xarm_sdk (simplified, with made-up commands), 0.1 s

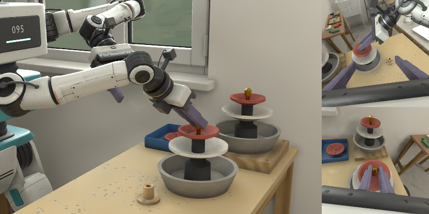R 681 68 960, 31 69 -65, 92 -40 1, 21. L 509 52 1028, 73 -26 -63, -33 -94 0, 128. Base. Camera 1065 -995 1300, -41 88 -26, 91 42 0
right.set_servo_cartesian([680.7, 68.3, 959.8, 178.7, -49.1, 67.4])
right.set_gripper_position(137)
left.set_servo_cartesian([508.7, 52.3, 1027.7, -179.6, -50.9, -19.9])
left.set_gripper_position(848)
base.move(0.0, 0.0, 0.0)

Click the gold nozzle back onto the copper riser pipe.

right.set_servo_cartesian([680.4, 67.2, 947.1, 180.2, -47.3, 66.3])
right.set_gripper_position(0)
left.set_servo_cartesian([511.7, 52.9, 1026.3, -179.8, -50.7, -19.7])
